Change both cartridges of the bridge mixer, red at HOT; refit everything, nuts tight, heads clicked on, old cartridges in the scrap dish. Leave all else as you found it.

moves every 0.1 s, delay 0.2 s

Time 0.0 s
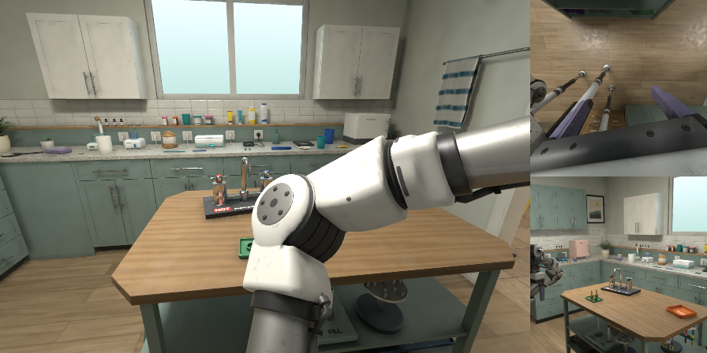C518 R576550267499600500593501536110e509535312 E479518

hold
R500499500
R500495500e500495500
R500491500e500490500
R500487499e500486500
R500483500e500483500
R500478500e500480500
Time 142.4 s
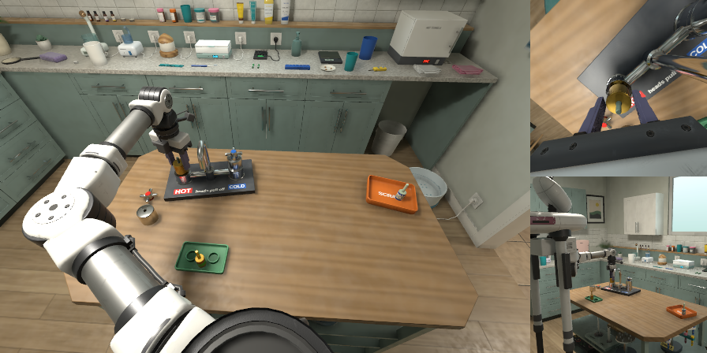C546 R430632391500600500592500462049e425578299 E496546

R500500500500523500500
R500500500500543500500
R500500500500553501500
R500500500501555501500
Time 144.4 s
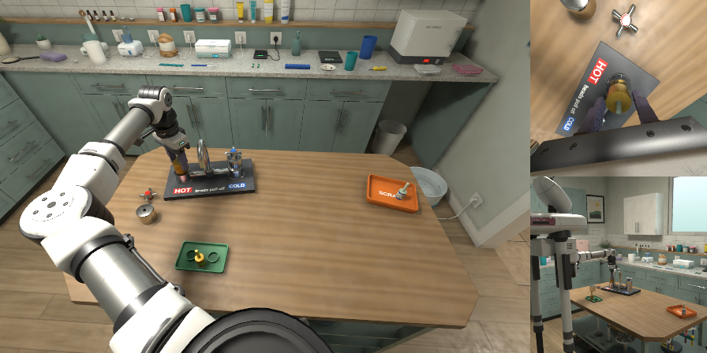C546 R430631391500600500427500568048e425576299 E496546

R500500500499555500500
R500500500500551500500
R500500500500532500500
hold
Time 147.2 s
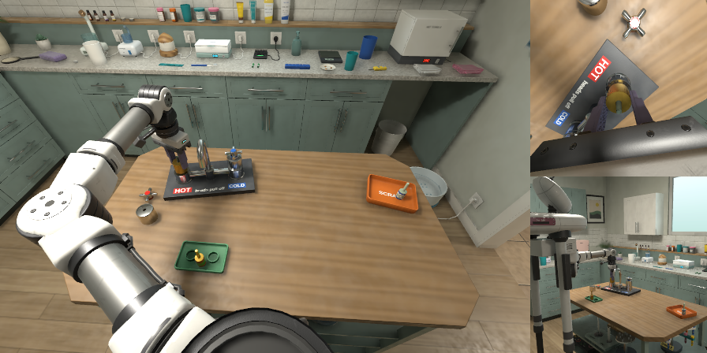C546 R430631391499600500408499540039e424576299 E496546

R500500500500444498500
R500500500500444498500
R500500500501445498500
R500500500501445499500
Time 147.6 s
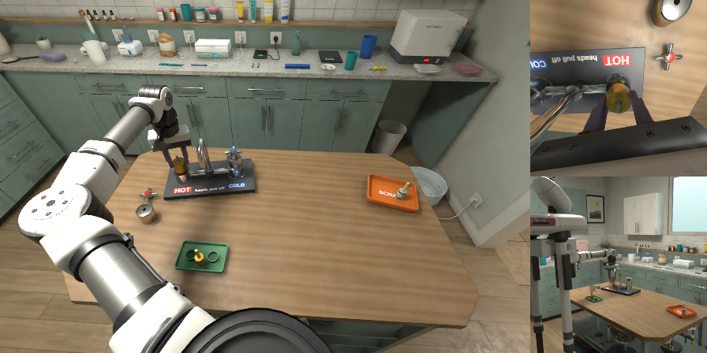C546 R430630391499600500408499460039e425576300 E496546

R500500500501445499500e499504500
R500500501501445499500
R500500501501445499500
R500500501501445499500
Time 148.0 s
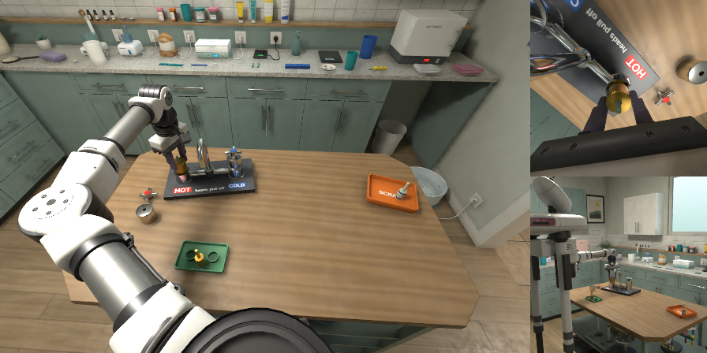C546 R430631391499600499467499406039e425576300 E496546

R500500501501445499500
R500500501501445499500
R500500501501445500500
R500500501501449500510
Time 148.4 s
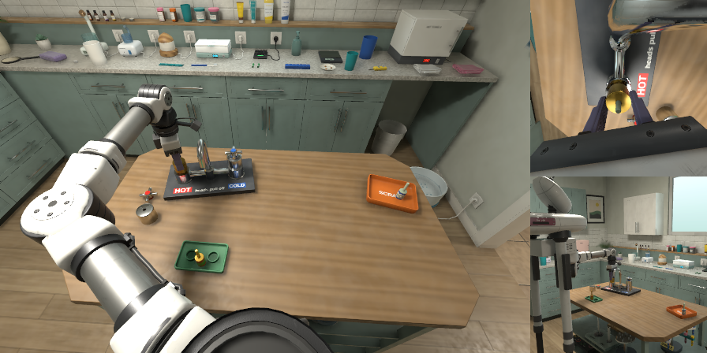C546 R430631391500600499546499411039e425576300 E496546

R500500501501468500500e499504499
R500500501501488500500
hold
hold
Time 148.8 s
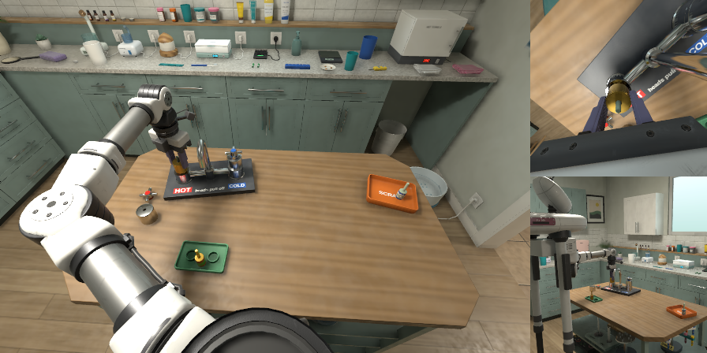C546 R430631391500600499592500460039e425577300 E496546

hold
R500500500500504500500
R500500500500523500500
R500500500500543500500
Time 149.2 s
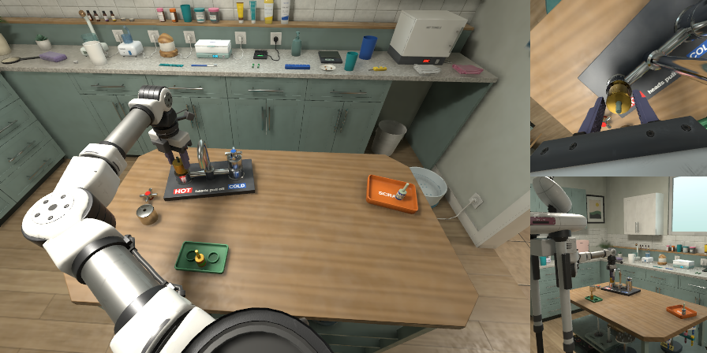C546 R430631391500600500592500462049e425578299 E496546

R500500500500553501500
R500500500500555501500
R500500500500555500500
R500500500500555500500
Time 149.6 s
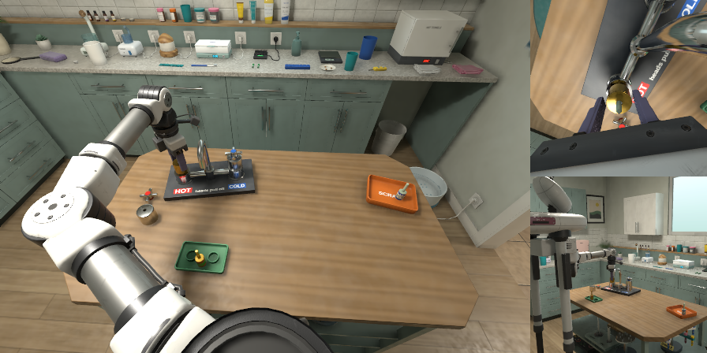C546 R430631391500600500560500420049e425577299 E496546

R500500500500555501500
R500500500501555501500
R500500500501555500500
R500500500500555500500
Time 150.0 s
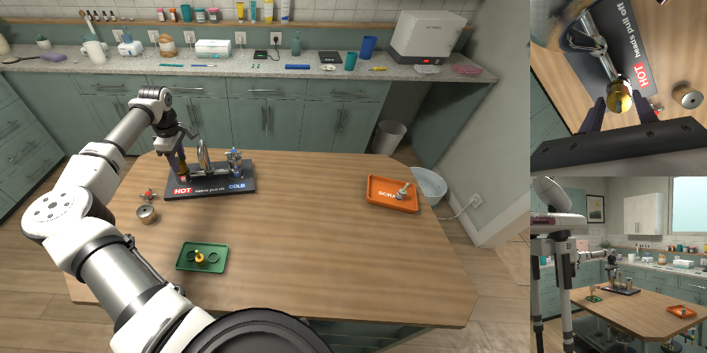C546 R430631391500600500483500401049e425577300 E496546

R500500500500555501500
R500500500500555501500
R499500500500555501500e500504500
R500500500500555500500
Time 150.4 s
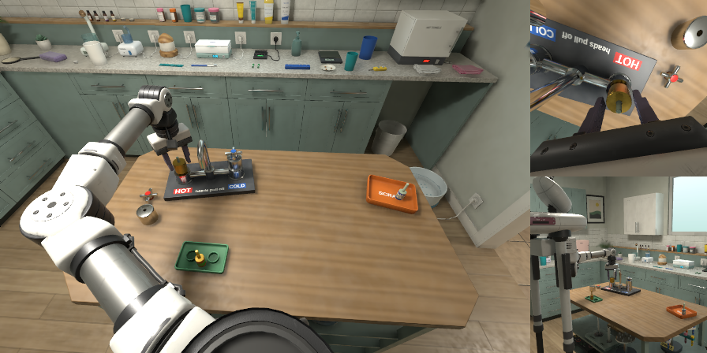C546 R430631391500600500416500445049e425577299 E496546

R501500500500555500500
R500500500500555500500
R500500500500555500500
R500500500501555500500
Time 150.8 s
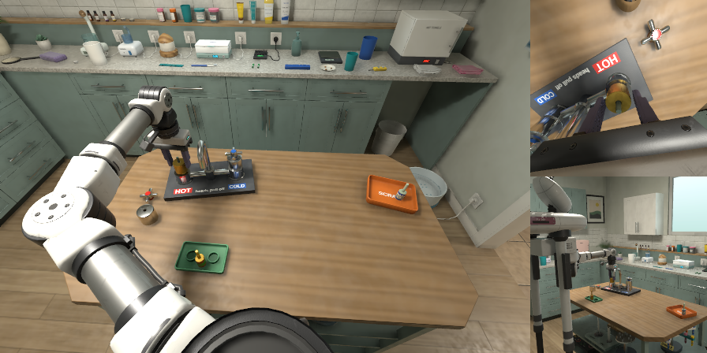C546 R430631391500600500403500524049e425578299 E496546

R500500500501555501500
R500500500500554501500
R500500500500555501500
R500500500500551500500
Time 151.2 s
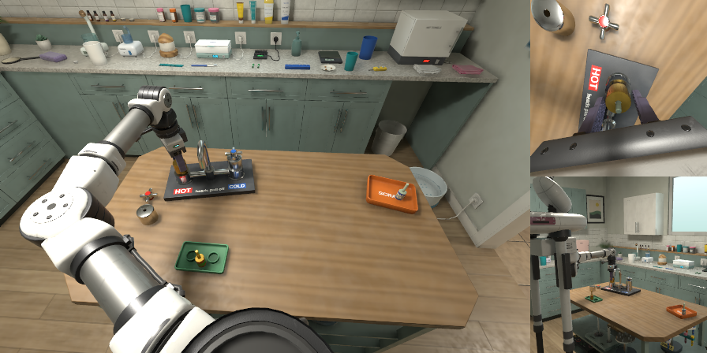C546 R430631391500600500451500587049e424577299 E496546

R500500500500532500500
R500500500500512500500
hold
R500500500500500500483
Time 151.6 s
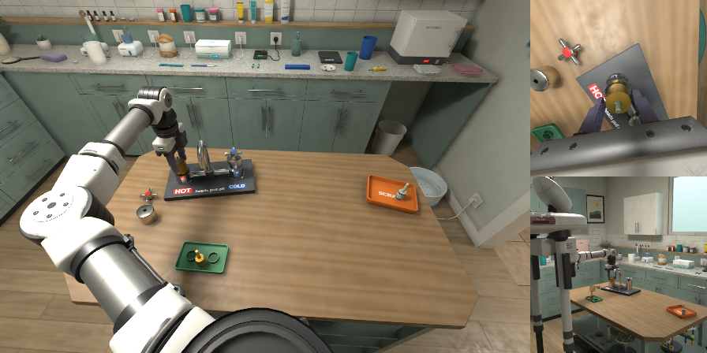C546 R430632391500600500516500599049e425577299 E496546

hold
hold
hold
hold
hold
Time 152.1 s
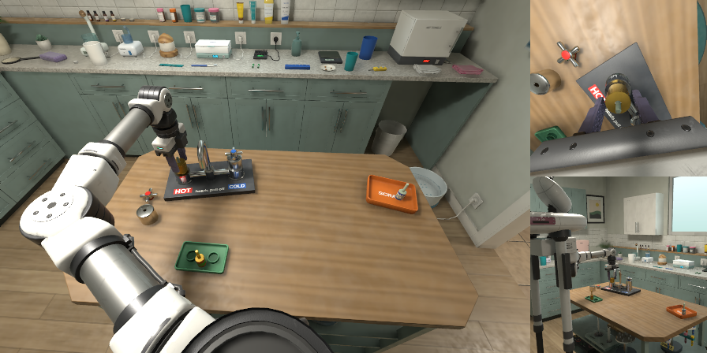C546 R430632391500600500519500598045e425577299 E496546

hold
hold
R500500501500477500490
R500500501500454500500
R500500501500445500500
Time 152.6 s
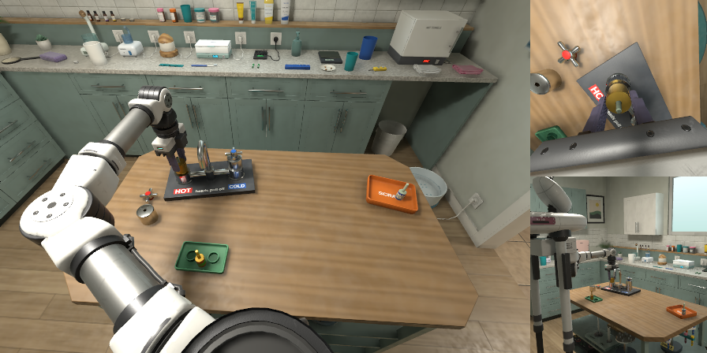C546 R430632391500600500515500599039e425577299 E496546

R500500500500445499500e499504500
R500500500500445499500
R500500500500445499500
R500500500500445499500
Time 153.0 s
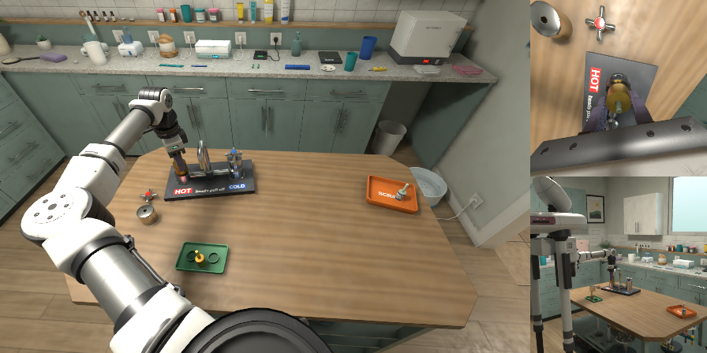C546 R430632391500600500439500580039e425578299 E496546

R500500500500445499500
R500500500500445499500
R500500500500445499500
R500500500500445498500
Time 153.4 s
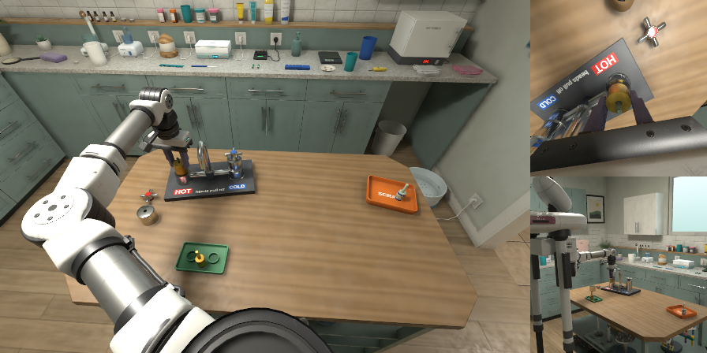C546 R430632391499600500401499510039e424578299 E496546

R500500500500444498500
R500500500500444499500
R500500500500445499500
R500500500501445499500
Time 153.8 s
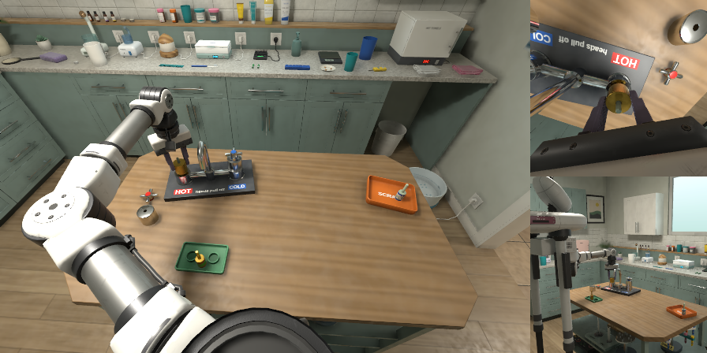C546 R430632391499600500425499434039e425578299 E496546

R500500500501445499500
R500500501501445499500
R500500501501445499500
R500500501501445499500
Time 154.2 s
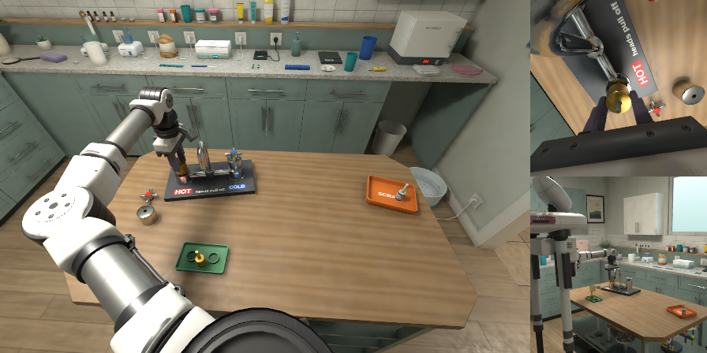C546 R430632391499600499487499401039e425577300 E496546

R500500501501445499500e499503498
R500500501501445499500
R500500501501449500510
R500500501500468500509
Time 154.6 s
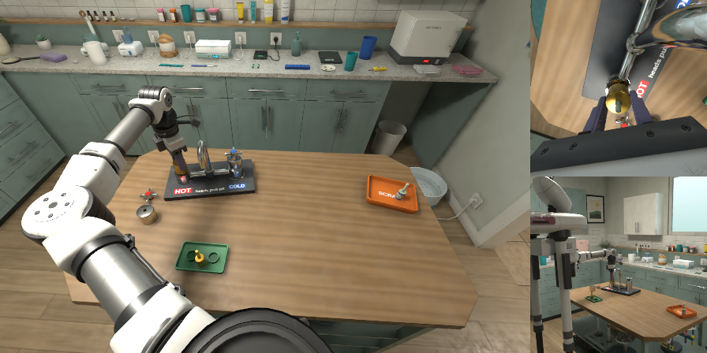C546 R430631391500600499571500430039e425576300 E496546

R500500501500488500500
hold
R500500500501504500500
R500499500501523500500
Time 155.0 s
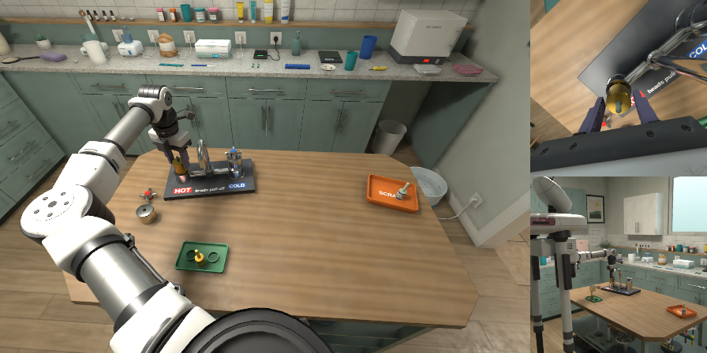C546 R430631391500600499593500462049e425576300 E496546

R500499500500543500500
R500500500500553501500
R500501500500555501500
R499500500500555500500
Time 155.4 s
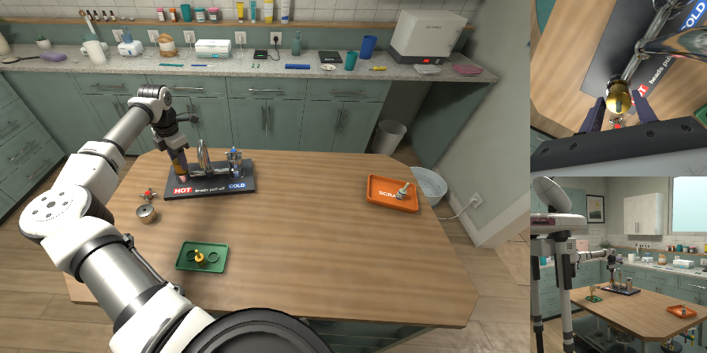C546 R430630391500600500568500427048e425576299 E496546

R500500500500555500500
R500500500500555501500
R500500500501555501500e499504500
R500500500501555500500
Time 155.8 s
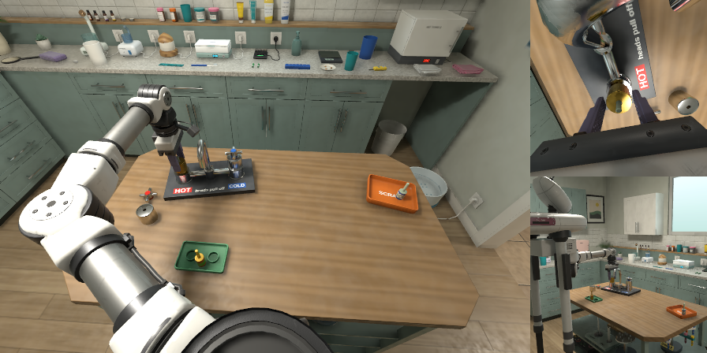C546 R430631391500600500504500400048e425576300 E496546

R500500500500555500500
R500500500500555501500
R500500500500555501500
R500500500500555500500
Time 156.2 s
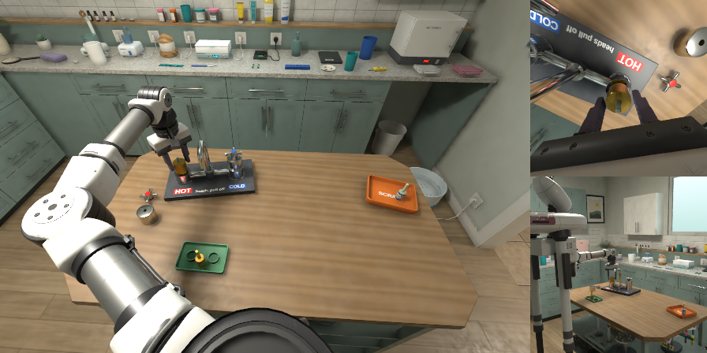C546 R430631391500600500423500437048e425578299 E496546

R500500500500555500500
R500500500500555501500
R500500500501555501500
R500500500500555500500
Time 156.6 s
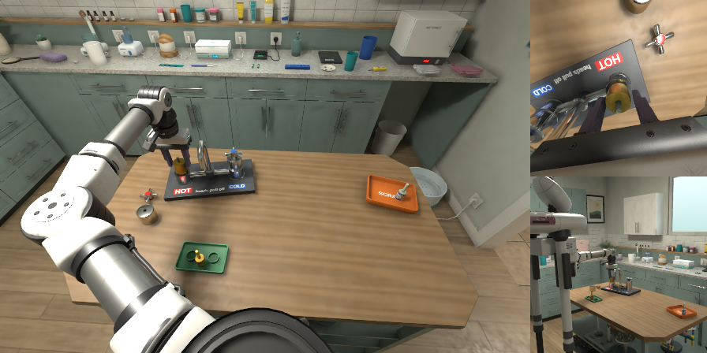C546 R430631391500600500401500514048e425577299 E496546

R500500500500555500500
R500500500500555501500
R500500500500555501500
R500500500500555500500e500505499
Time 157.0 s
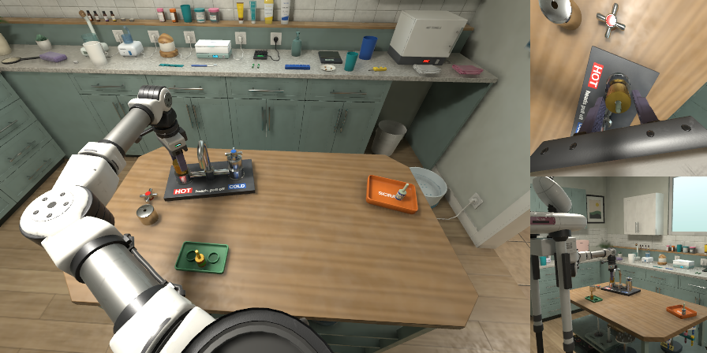C546 R430631391500600500442500582048e425577299 E496546

R500500500500551500500
R500500500500532500500
R500500500500512500500
hold
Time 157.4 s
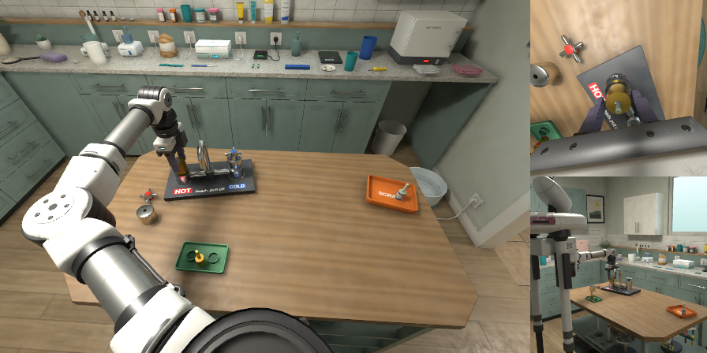C546 R430631391500600500514500599048e425578299 E496546

R500500500500500500483
hold
hold
hold
hold
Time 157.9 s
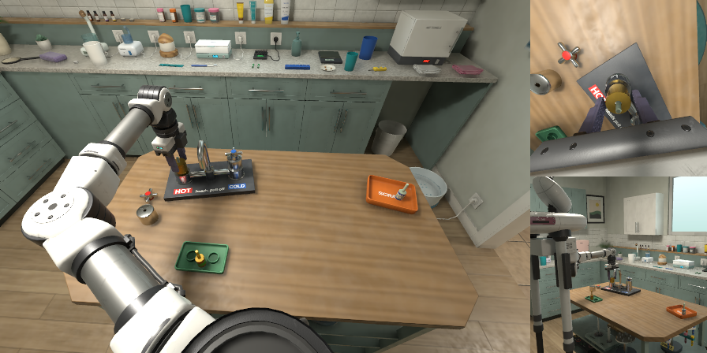C546 R430631391500600500519500598048e425578299 E496546

hold
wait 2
R500500500500477500500
R500500500500454500500
R500500501500445500500
